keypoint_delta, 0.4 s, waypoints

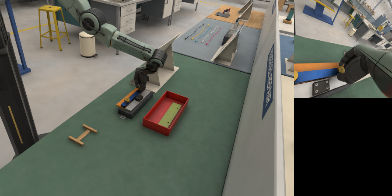R 26 637 1011, 0 100 0, -41 0 91, 23, tips 19 35 149, 31 77 150, 8 77 150, -14 49 79. Base. Camera 712, 6 57 82, 100 -10 0

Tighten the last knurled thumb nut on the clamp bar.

R500501501492500502506500497t500501500i500497500m500497500r500500500 B500500500
